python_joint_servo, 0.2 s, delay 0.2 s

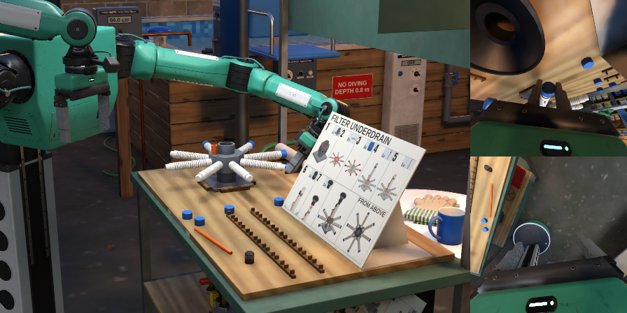R joints -17 127 25 119 -57 76 -142, 459 -350 355, 0 0 -100, 0 -100 0, 110. L joints 74 46 -83 65 -75 106 22, 600 375 93, -52 -22 -83, 8 -97 21, 27. Torso joints 697. Base. Camera 1386 -1408 698, -46 84 -28, 88 48 -1
right.servo_j([-0.297, 2.225, 0.433, 2.071, -0.988, 1.334, -2.471])
right.gripper.move(0.110)
left.servo_j([1.290, 0.800, -1.450, 1.138, -1.311, 1.853, 0.384])
left.gripper.move(0.027)
torso.move(0.697)
base.move(0.000, 0.000, 0.000)

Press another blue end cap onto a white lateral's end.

left.servo_j([1.277, 0.840, -1.445, 1.215, -1.302, 1.838, 0.417])
left.gripper.move(0.000)
